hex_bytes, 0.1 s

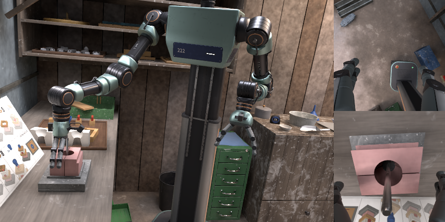R -358 483 980, 0 100 -1, 15 -1 -99, 126, tips 0 -99 128, 12 98 132, -12 99 131. L 313 401 1030, -12 95 -27, -92 0 39, 126, tips 0 75 145, 12 -74 147, -12 -74 147. Base. Camera 1377, 3 26 96, 100 -10 0

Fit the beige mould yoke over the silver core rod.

7FE7FC7BF8008008000008008378338007B48308007B4829800800800800800800000800800800800800800800800800800800800
